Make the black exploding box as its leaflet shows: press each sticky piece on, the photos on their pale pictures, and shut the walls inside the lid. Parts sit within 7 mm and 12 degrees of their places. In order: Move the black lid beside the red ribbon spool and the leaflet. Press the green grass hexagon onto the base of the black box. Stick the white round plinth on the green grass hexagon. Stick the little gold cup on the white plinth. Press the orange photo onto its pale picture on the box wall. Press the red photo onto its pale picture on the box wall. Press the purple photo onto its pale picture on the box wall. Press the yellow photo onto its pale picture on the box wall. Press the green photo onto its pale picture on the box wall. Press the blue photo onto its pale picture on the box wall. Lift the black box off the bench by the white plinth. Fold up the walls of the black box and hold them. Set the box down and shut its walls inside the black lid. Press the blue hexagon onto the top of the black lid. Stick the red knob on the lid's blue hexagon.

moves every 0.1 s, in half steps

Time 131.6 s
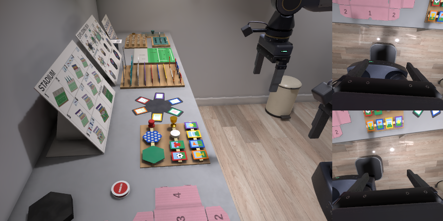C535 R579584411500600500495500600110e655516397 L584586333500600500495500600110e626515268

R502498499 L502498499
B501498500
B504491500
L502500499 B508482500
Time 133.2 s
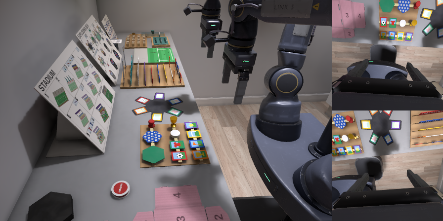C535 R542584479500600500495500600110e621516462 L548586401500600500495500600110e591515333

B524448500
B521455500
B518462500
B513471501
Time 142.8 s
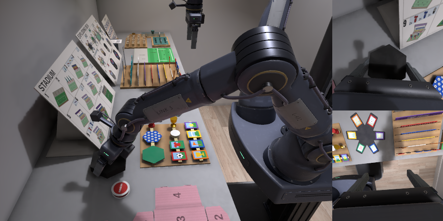C535 R531584500500600500495500600110e608516487 L457636377459589520544500590100e541539342

hold
hold
hold
L503506501500502500500
L503514501
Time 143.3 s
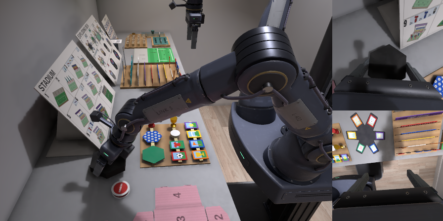C535 R531584500500600500495500600110e608516487 L457637377459589520545500589100e541540342

L503520501501502497500
L502522499
L502518499
L503508501500500500510
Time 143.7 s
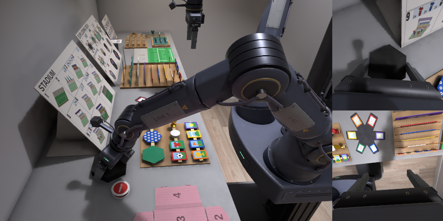C535 R531584500500600500495500600110e608516487 L457641377460589521546500589100e539542341

hold
L502498499
hold
hold
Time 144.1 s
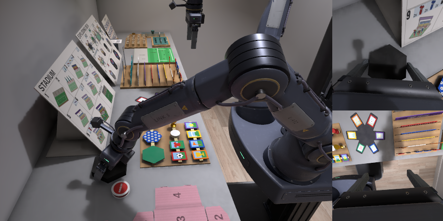C535 R531584500500600500495500600110e608516487 L457642377460589521546500589110e539542342

hold
R498504488500502500500 L508488498
R492510472500504500500 L514472493
R484518448500506500500 L526452484
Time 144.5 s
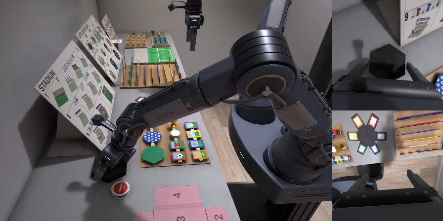C535 R529585497500600500497500600110e607516487 L459638376460589521546500589110e541540341

R476526425500510500471 L537438476501498497500
R470534405500512500500 L548436463503494494500
R465540392500514500500 L556442448503490489500
R464542385498514501500 L566442433503486485500
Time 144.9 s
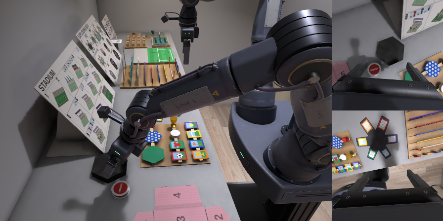C535 R522593476501600500506500600107e599516490 L470625367464591520541496591110e552532335

R462542385498514501500 L574440427506484481500
R462542386499516503500 L580438421508484480500
R462542385499516503500 L583438418507484478500
R462542386498514501500 L584438419505482479500
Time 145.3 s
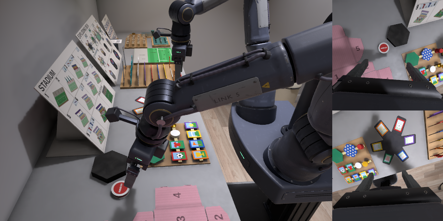C535 R514602452500600500517500599081e581518490 L486612351475594521528487595110e569525329

R462542385498516501500 L584436419505482479500
R462542385498516501500 L584436419507482478500
R462542385498516501500 L585434417507482478500
R461542387498514501500 L583436418507484478500
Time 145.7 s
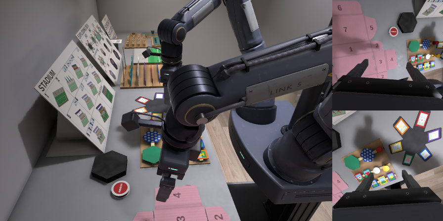C535 R506611428501600500527500596081e559522481 L503599334485596522513479597110e585520328

R463542391501514502500 L580438421505484479500
R461544387501516502500 L579438422505484479500
R462542389498516501500 L574444429506484481500
R463542395498514501500 L559454444503488485500
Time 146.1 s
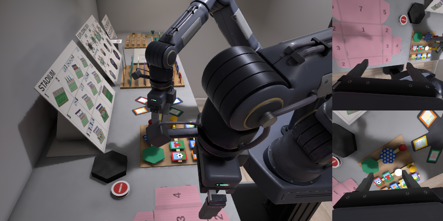C535 R498621404501600500538500593081e543530463 L519587319496597526499474597110e594518329

R466544405498512501500e447550422 L542466460502492487500
R472550426499510503500e456550435 L525482478501496493500
R480554449499508503500 L510492493
R490538476
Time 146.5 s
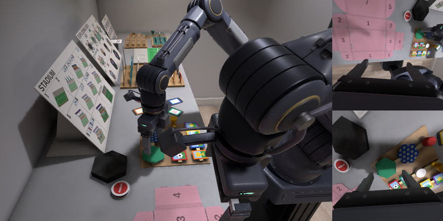C535 R493632389500600500544500590081e534540449 L523584314499597526496474596110e596518329

R494518494
R498502501 L503498501500498500500
hold
L501498502500500500500
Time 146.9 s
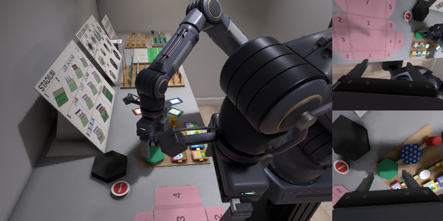C535 R492633389500600500544500590081e533541447 L523584314499596526495474596110e596518329

hold
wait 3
L504498503
R504498503 L503498505
L503498505
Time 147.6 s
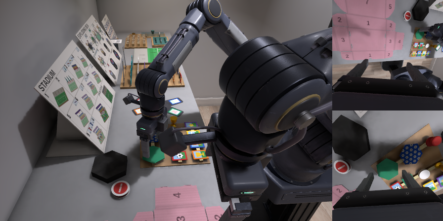C535 R492633389500600500544500590081e533541447 L523584314499596526495474596110e596518329

R502498504
hold
hold
R503506501
R503516501
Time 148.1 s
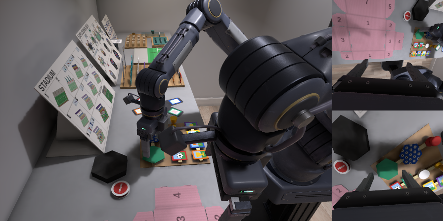C535 R492633389500600500544500590081e533541448 L523584315499596526495474596110e596518329

R501530502
R499538503
R501534502
R502522504
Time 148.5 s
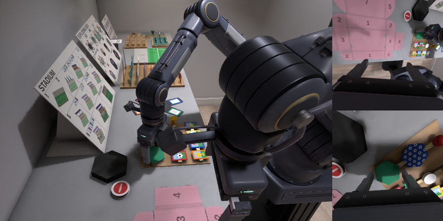C535 R492640389500600500544500590081e531544446 L523584315499596526495474596110e596518329

R502510504500500500500
hold
hold
R501498502500500500497
hold
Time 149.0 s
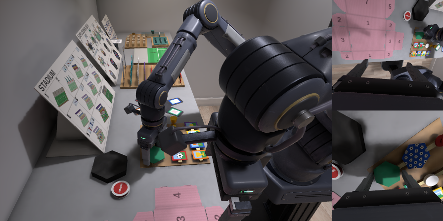C535 R492642389500600500544500590081e531544446 L523584315499596526495474596110e596518329

R503498501
R503498501500500500497
R503498501500500500497
R501498502
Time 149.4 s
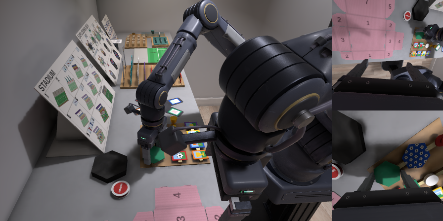C535 R492642389500600500544500590075e531545446 L523584315499596526495474596110e596518329

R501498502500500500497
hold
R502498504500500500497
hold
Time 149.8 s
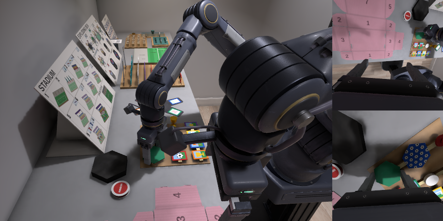C535 R492641389500600500544499590072e531545446 L523584315499596526495474596110e596518329

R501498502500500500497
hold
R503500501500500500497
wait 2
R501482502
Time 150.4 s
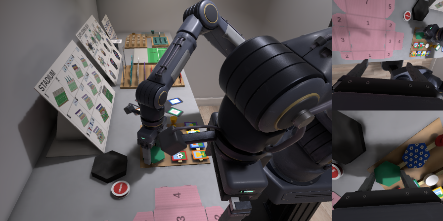C535 R492641389500600500544499590072e531545446 L523584315499596526495474596110e596518329

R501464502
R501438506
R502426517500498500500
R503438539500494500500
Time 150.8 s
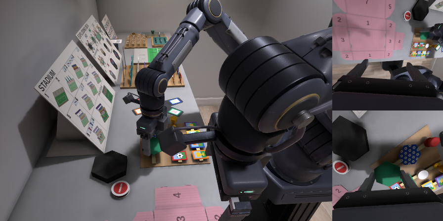C535 R492630390500600500543499590072e534540448 L523584315499596526495474596110e596518329

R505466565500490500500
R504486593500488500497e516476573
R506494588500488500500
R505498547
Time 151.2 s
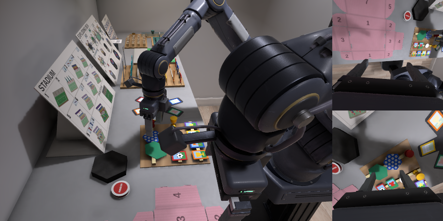C535 R493626406500600500536500593069e538534461 L523584315499596526495474596110e596518329

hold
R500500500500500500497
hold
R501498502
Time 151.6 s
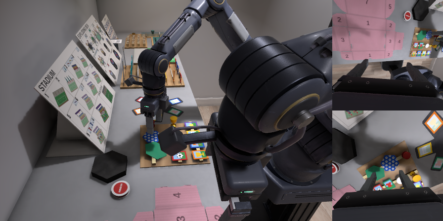C535 R493626408500600500535500594065e538534462 L523584315499596526495474596110e596518329

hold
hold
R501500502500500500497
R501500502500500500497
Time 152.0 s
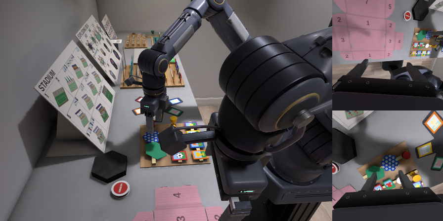C535 R493626408500600500535499594062e538534462 L523584315499596526495474596110e596518329

hold
hold
R504500498501492502518
R503504494503482505500
R503508485505468509500
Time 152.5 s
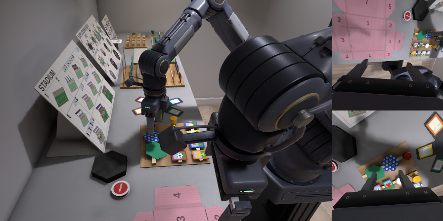C535 R493626407499600501529499596062e538534462 L523584315499596526495474596110e596518329

R504512478507452512500
R506514469508438516500
R505516466509432518500
R504518461512428519500
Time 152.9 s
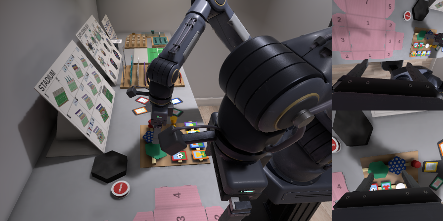C535 R494630401487599504489494599080e538535457 L523584315499596526495474596110e596518329

R505518463512430519500
R506514468508438516500
R505510475507450512500e494506494
R503506485505468509500
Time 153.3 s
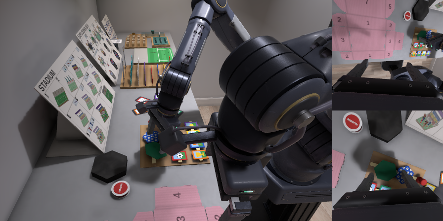C535 R494633394474597503448484584080e537536453 L523584315499596526495474596110e596518329

R501502493503484505500
R501500497
hold
hold
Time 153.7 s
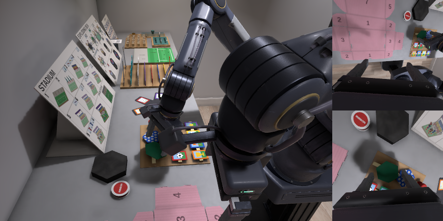C535 R494634392472596502442482580080e537536453 L523584315499596526495474596110e596518329

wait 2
R501504502
R498512501
R494522501
R489528501497500499500
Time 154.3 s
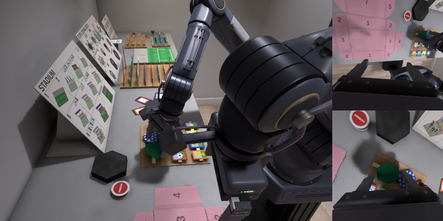C535 R493636392472596502442482580080e536537452 L523584315499596526495474596110e596518329

R492526502
R496518502
hold
R501502502
